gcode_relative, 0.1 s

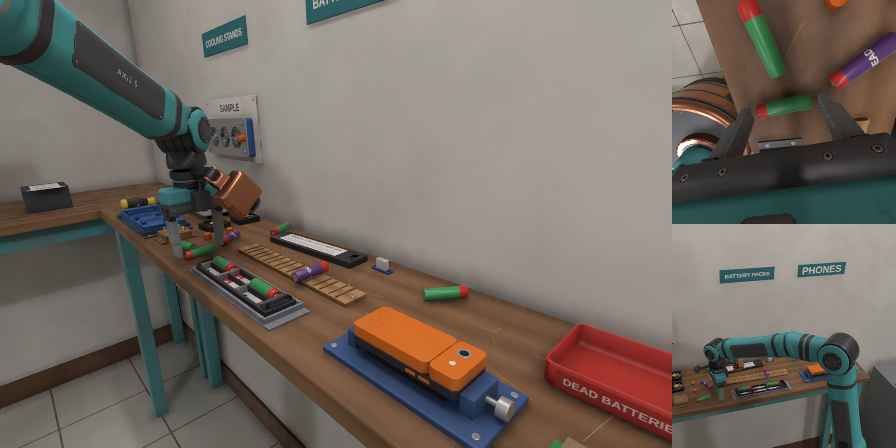R 462 509 25, 0 0 -100, 96 28 0, 78. Camera 343 -256 271, 48 83 -28, 86 -51 -4

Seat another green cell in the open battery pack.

G91 G1 X0.2 Y-0.4 Z-0.5 A0.0 B0.0 C0.0 S44.3
